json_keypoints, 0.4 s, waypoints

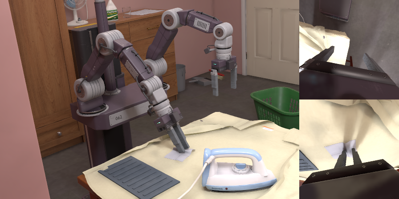R 567 -108 18, 45 12 -88, -26 97 0, 23. L 448 271 118, 0 0 -100, 0 100 0, 110. Camera 1555 -999 701, -75 57 -34, 63 77 -9
{"right": {"points": [512.1, -122.7, 123.9, 572.2, -128.6, 18.0, 561.1, -87.3, 18.0]}, "left": {"points": [448.3, 270.8, 238.5, 448.1, 335.7, 118.4, 448.0, 205.7, 118.5]}}

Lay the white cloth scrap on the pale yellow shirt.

{"right": {"points": [512.5, -122.4, 122.1, 570.9, -123.6, 16.0, 562.3, -91.8, 16.0]}, "left": {"points": [448.3, 270.8, 238.4, 448.2, 335.7, 118.3, 448.1, 205.7, 118.4]}}
